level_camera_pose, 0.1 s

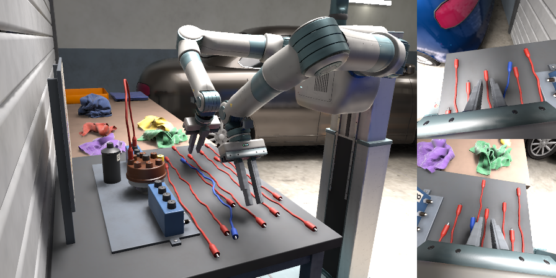R -49 418 1272, -21 84 50, 92 0 38, 22. L 132 417 832, 21 84 -49, -91 -1 -41, 22. Base. Camera 471, 1 28 96, 100 -2 0
R488604568479584550592500538022 L533604458521584451409499459022 B500500500

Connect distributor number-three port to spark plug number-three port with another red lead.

R487606569479584550592500538022 L534606457521584451409499459022
